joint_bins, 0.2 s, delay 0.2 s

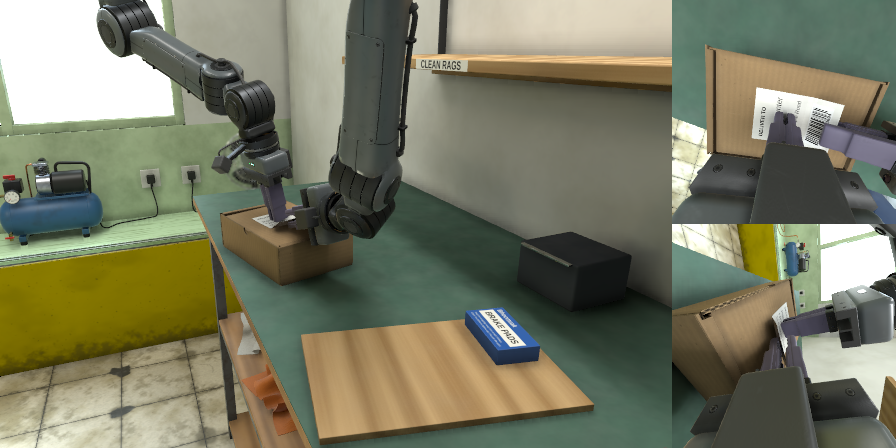R joints 30 32 -112 61 15 45 -57, 262 -67 90, -2 95 -31, -2 31 95, 11. L joints 10 16 -75 86 -7 -70 84, 257 -6 83, 21 1 -98, 3 -100 0, 4. Torso joints 704. Base. Camera -169 -836 378, 53 79 -32, 83 -56 -1

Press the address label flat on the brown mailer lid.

133 143 126 139 128 133 127 56 128 128 129 128 127 128 128 20 128 128 128 128
